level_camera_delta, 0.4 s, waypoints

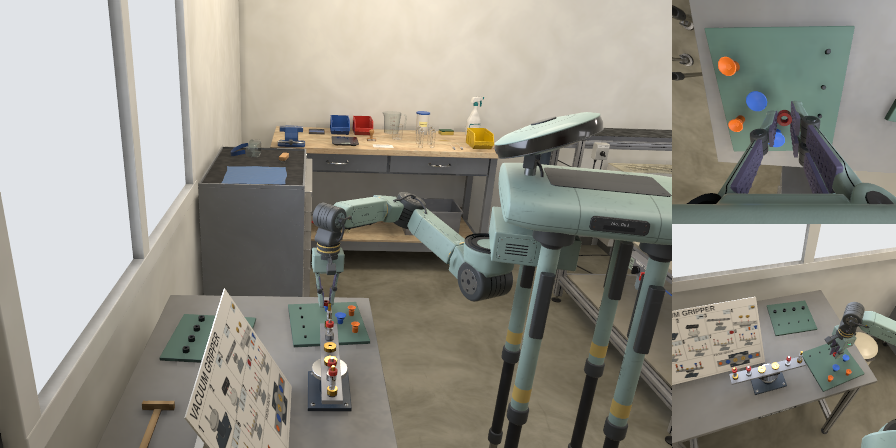R 2 776 1423, 0 100 0, -99 0 -13, 17. Base. Camera 860, 1 36 93, 100 -4 0

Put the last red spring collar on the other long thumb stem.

R506393380500500500484
